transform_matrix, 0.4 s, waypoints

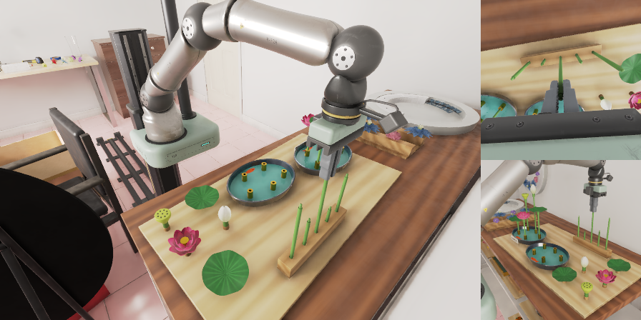R 700 88 235, 0 1 -100, 0 -100 -1, 7. Camera 894 -286 532, -65 50 -56, 62 78 -3
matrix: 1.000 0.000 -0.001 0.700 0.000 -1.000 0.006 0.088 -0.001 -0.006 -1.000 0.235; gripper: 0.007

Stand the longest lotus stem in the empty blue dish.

matrix: 1.000 0.000 0.000 0.681 0.000 -1.000 0.000 0.094 0.000 0.000 -1.000 0.302; gripper: 0.000
